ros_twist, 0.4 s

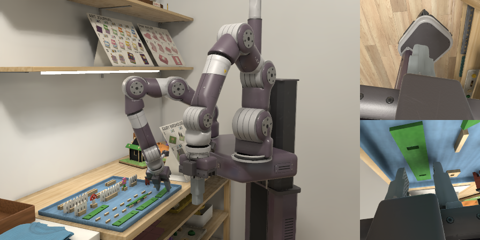R 204 -300 29, -36 -44 -82, 79 -62 -1, 38. L 300 300 193, 0 0 -100, 48 -88 0, 0. Base. Camera 685 1183 550, -35 -93 -14, -93 36 -1

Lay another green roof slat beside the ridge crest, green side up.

right_twist: {linear: {x: -0.002, y: -0.004, z: -0.011}, angular: {x: 0.00, y: 0.00, z: 0.00}}
right_gripper: {position: 0.038}
left_twist: {linear: {x: 0.000, y: 0.000, z: 0.000}, angular: {x: 0.00, y: 0.00, z: 0.00}}
left_gripper: {position: 0.000}
cmd_vel: {linear: {x: 0.000, y: 0.000}, angular: {z: 0.000}}
